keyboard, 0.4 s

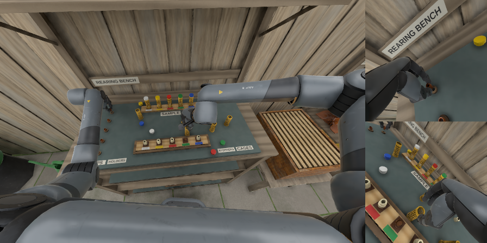R 25 506 361, -1 100 0, -35 0 94, 34, tips 16 22 124, 26 72 125, 6 72 125, -13 40 66. L -462 563 524, 0 100 0, 19 0 -98, 0, tips 16 -35 123, 25 -58 124, 6 -44 70, -13 -40 62. Base. Head 3 53. Camera 621, 0 80 60, 100 0 0

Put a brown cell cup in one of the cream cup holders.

L> d58 r24 s50 e2 middle 0 0 -3 ring 0 -1 -4
